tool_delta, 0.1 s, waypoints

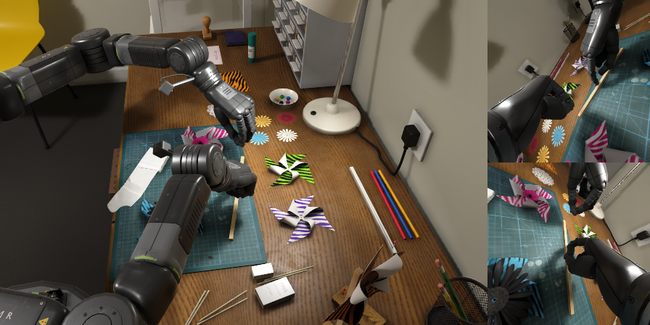R -33 678 619, 0 100 0, 54 0 84, 0, tips 33 78 95, 29 105 123, 6 40 64, -10 38 59, -22 37 54. L -14 634 766, 19 98 -10, -79 21 57, 0, tips 17 -49 122, 16 -56 126, 4 -52 123, -10 -40 66, -22 -40 60. Camera 1454, 0 68 74, 100 0 0

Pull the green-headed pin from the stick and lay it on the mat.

R490498468500500502500t500500500i500505499m500500501r500500500l500500500 L528515498490483486500t499498499i500500500m500502499r500500500l500500500
